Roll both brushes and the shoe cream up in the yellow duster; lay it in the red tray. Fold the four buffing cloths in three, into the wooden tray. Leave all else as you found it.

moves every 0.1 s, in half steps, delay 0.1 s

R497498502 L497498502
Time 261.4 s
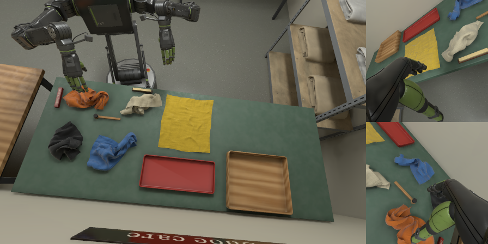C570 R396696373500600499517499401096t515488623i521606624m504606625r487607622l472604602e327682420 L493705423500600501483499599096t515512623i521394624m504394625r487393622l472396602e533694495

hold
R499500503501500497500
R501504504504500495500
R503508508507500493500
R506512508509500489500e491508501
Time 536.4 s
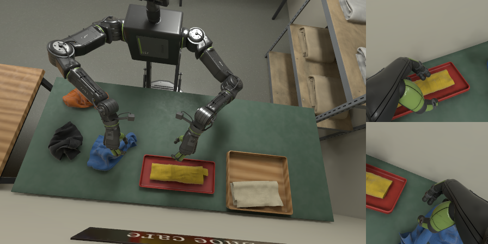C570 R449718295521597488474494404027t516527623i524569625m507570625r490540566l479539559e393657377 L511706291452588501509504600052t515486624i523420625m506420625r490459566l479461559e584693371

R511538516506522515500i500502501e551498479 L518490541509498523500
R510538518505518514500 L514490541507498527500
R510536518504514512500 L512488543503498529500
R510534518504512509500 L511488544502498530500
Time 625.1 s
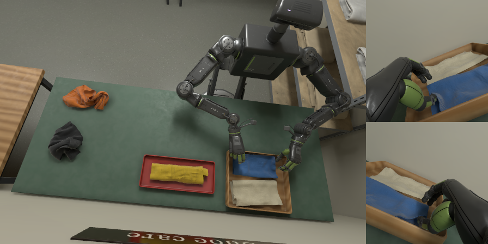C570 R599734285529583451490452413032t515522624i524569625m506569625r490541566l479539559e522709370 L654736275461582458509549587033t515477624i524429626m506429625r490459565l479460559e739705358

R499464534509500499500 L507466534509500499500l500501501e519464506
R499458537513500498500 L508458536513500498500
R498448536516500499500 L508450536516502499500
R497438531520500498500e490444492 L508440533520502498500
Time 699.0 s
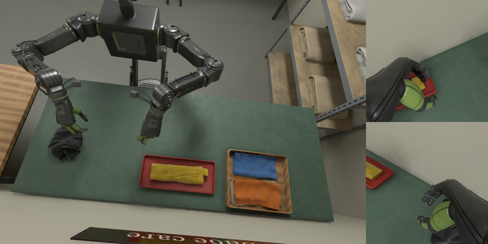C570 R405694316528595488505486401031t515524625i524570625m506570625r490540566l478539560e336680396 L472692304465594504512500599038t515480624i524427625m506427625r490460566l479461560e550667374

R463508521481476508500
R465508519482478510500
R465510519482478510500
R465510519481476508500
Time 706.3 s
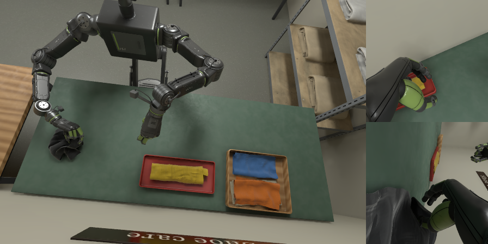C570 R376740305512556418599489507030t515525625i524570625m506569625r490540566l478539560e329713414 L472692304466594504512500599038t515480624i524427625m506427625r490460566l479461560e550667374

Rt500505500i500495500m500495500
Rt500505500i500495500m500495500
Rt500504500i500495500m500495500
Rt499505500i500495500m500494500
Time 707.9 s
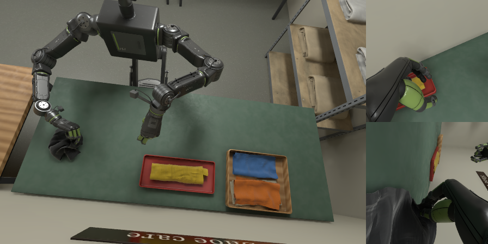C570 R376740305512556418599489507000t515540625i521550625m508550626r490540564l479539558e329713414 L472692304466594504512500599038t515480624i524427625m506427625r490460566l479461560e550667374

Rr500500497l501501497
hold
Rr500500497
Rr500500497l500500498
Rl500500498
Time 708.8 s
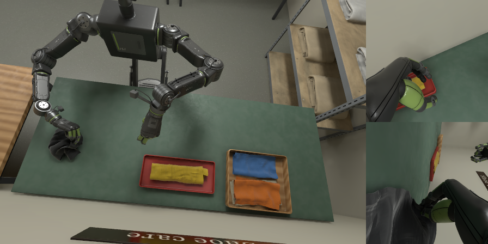C570 R376739305511557419599488506000t515541625i524549625m507549626r490541557l479541552e329712413 L472692304465594504512500599041t515481624i524425626m506425625r490460566l479461560e550667374

R499450503506510488500l500501499 L502498510501498509500
R499436503511514485500r500502499 L503496515501498512500
R501430502512516482500 L503496515502500513500t500501500
R501428502514518481500e489462498 L503498515503500515500
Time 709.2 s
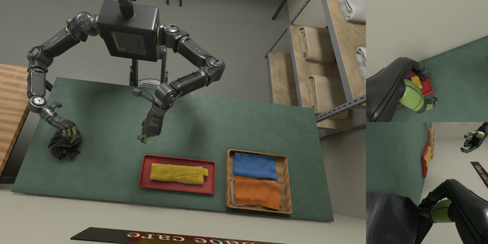C570 R375727306510562422597477495000t515541625i524549625m507549626r490543556l478542551e327707414 L472692307457590505511500599046t515484624i524422625m506423625r490460566l479461560e553669376

R502430503515518480500e489460498 L501498516501500516500
R505430507515518480500 L503496515501500519500
R507436510515518480500 L503498518504500519500
R508438512514518478500 L503496518504500519500
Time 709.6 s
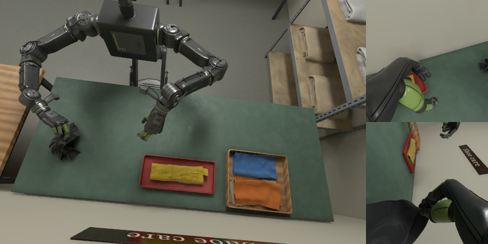C570 R376713307510569429591464479000t515542625i524549625m507549626r490543556l478542551e325698414 L472692310446584506511500599047t515484624i524422625m506423625r490460566l479461560e557673380

R508440512514518478500 L503496518503500518500
R511440512515518480500 L501496516501500519500
R512440514515518480500 L501496516502500520500
R512440514515518480500 L503496518504500519500
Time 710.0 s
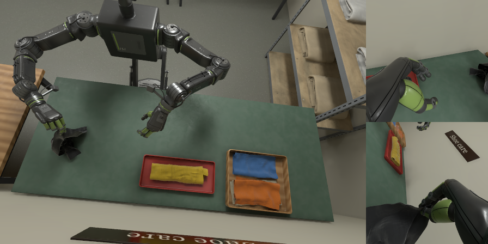C570 R378700310513575435580454462000t515542625i524550625m507549626r490543556l478542551e323692415 L472691313434575507511500599047t515484624i524422625m506423625r490460566l479461560e562676383

R513440515515518480500e495464503 L501496519503500518500
R514440517514520478500 L501496519501500519500
R516438516514520478500 L501496519502502520500
R519440516515518480500 L501496519502502520500
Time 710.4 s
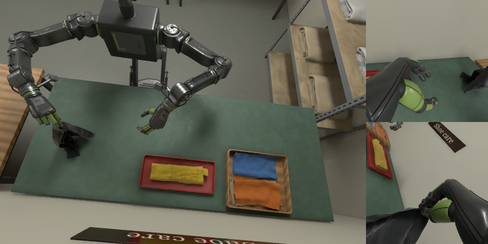C570 R381688313517580442566447446000t515542625i524550625m507549626r490543556l478542551e322685415 L471690317424564508511500599047t515484624i524422625m506423625r490460566l479461560e565680387

R521440517515518480500 L500498517504500519500
R524440517515518480500 L500498517504500519500
R525438519514518478500 L499498520501500519500
R528438522514518478500 L499496520501500519500
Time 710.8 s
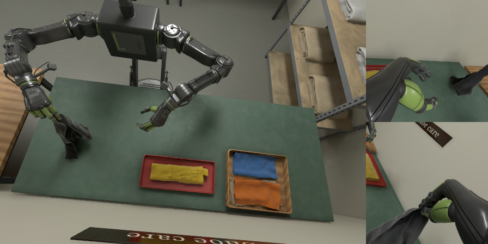C570 R387675317522583449549445433000t515543625i524550625m507549626r490543556l478542551e324679413 L471689320415552509511500599047t515484624i524422625m506423625r490460566l479461560e569683392

R530440523515518480500 L498496521502500520500
R533440523515518480500 L498496518504500519500
R536440524515520480500 L498496518504500519500
R536442524515520480500e516460484 L498498521502500520500
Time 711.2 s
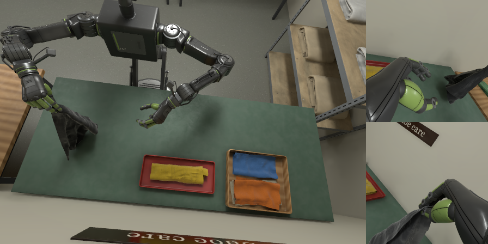C570 R394662322528585455531448421000t515543625i524550625m507549626r490543556l478542551e326673409 L470688324408539510511500599047t515484624i524422625m506423625r490460566l479461560e571686395

R535442527514518478500 L498498521502500520500
R537444528514518478500 L498498521503502522500
R539444529515518480500 L496498522502502523500
R542446529515516480500 L496498522502500523500
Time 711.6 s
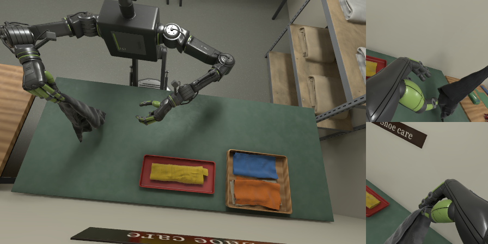C570 R403650328536584460511454412000t515543625i525550625m507549626r490543556l478542551e331664406 L469688329403522511511500599047t515484624i524422625m506423625r490460566l479461560e573689399

R542452529512516482500 L498498518503500522500
R539458529511514485500 L495500518504500519500
R534462525510512486500 L494498516503500518500
R530468523509510489500 L496498515501500516500
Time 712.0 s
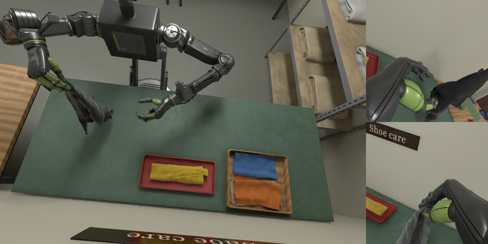C570 R412641334543583464497461408000t515543625i525550625m507549626r490543556l478542551e336656402 L469687332401507511511500599047t515484624i524422625m506423625r490460566l479461560e574693402

R525474519508508490500 L496498512501500512500
R520478515506508491500 L497498509501502509500
R511486512 L497498507500502507500
L498498504499500503500
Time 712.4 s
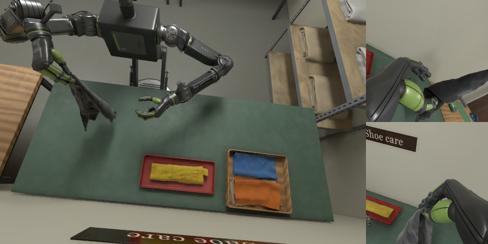C570 R417636337546582465490466407000t515543625i525550625m507549626r490543556l478542551e340652401 L468687334401499511511500599047t515484624i524422625m506423625r490460566l479461560e574698403

hold
hold
hold
hold
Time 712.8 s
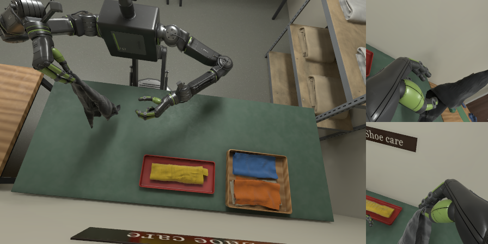C570 R417636337546582465490466407000t515543625i525550625m507549626r490543556l478542551e340652401 L468687334401499511511500599047t515484624i524422625m506423625r490460566l479461560e574698403

hold
R497498502
hold
hold
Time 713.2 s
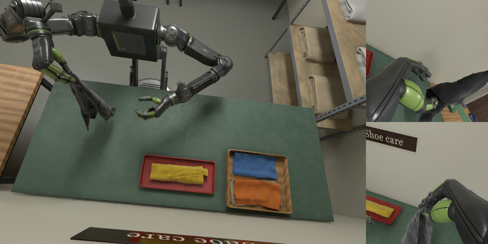C570 R416637337546582465490466407000t515543625i525550625m507549626r490543556l478542551e340652401 L468687334401499511511500599047t515484624i524422625m506423625r490460566l479461560e574698403

hold
hold
hold
hold
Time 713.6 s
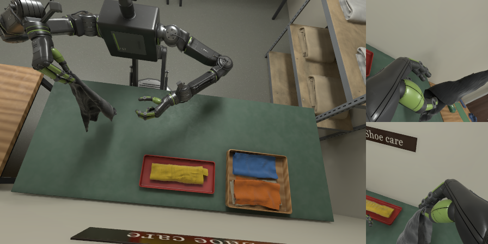C570 R416636337546582465490466407000t515543625i525550625m507549626r490543556l478542551e340652401 L468687334401499511511500599047t515484624i524422625m506423625r490460566l479461560e574698403

hold
hold
hold
hold
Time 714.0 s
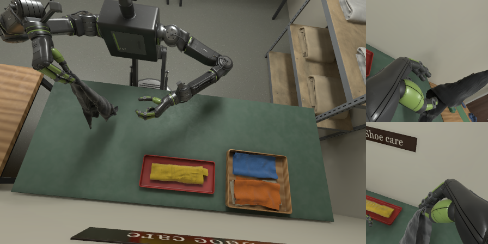C570 R416636337546582465490466407000t515543625i525550625m507549626r490543556l478542551e340652401 L468687334401499511511500599047t515484624i524422625m506423625r490460566l479461560e574698403

hold
hold
hold
hold
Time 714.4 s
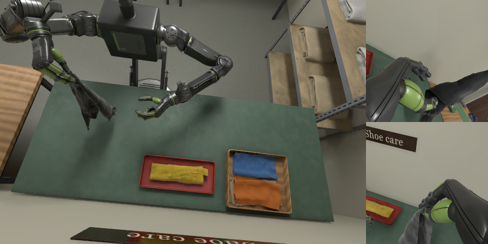C570 R416636337546582465490466407000t515543625i525550625m507549626r490543556l478542551e340652401 L468687334401499511511500599047t515484624i524422625m506423625r490460566l479461560e574698403

hold
hold
hold
hold
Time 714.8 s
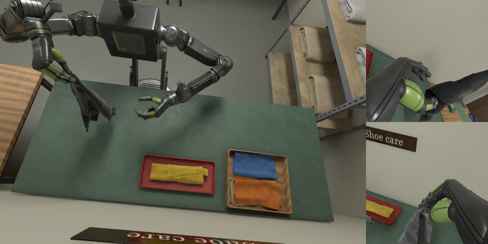C570 R416636337546582465490466407000t515543625i525550625m507549626r490543556l478542551e340652401 L468687334401499511511500599047t515484624i524422625m506423625r490460566l479461560e574698403

hold
hold
hold
hold
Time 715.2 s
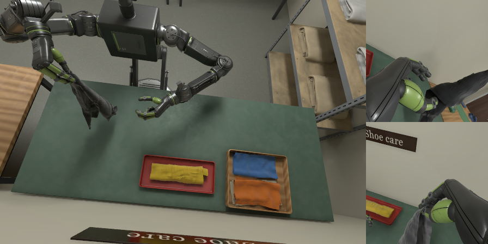C570 R416636337546582465490466407000t515543625i525550625m507549626r490543556l478542551e340652401 L468687334401499511511500599047t515484624i524422625m506423625r490460566l479461560e574698403

hold
hold
hold
hold
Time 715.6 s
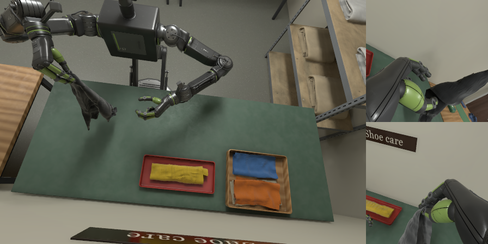C570 R416636337546582465490466407000t515543625i525550625m507549626r490543556l478542551e340652401 L468687334401499511511500599047t515484624i524422625m506423625r490460566l479461560e574698403

hold
hold
hold
hold
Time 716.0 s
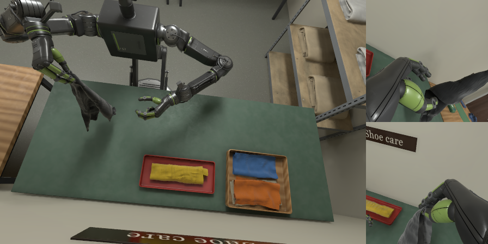C570 R416636337546582465490466407000t515543625i525550625m507549626r490543556l478542551e340652401 L468687334401499511511500599047t515484624i524422625m506423625r490460566l479461560e574698403

hold
hold
hold
hold
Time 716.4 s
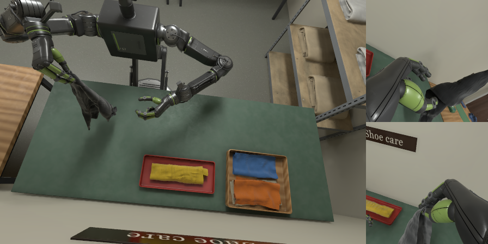C570 R416636337546582465490466407000t515543625i525550625m507549626r490543556l478542551e340652401 L468687334401499511511500599047t515484624i524422625m506423625r490460566l479461560e574698403

hold
hold
hold
hold
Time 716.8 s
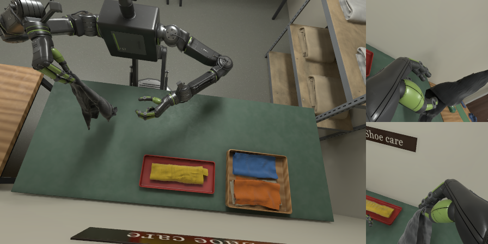C570 R416636337546582465490466407000t515543625i525550625m507549626r490543556l478542551e340652401 L468687334401499511511500599047t515484624i524422625m506423625r490460566l479461560e574698403

hold
hold
hold
hold
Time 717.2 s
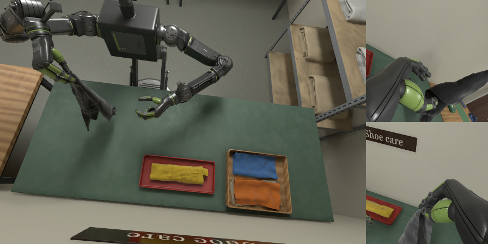C570 R416636337546582465490466407000t515543625i525550625m507549626r490543556l478542551e340652401 L468687334401499511511500599047t515484624i524422625m506423625r490460566l479461560e574698403

hold
hold
hold
hold
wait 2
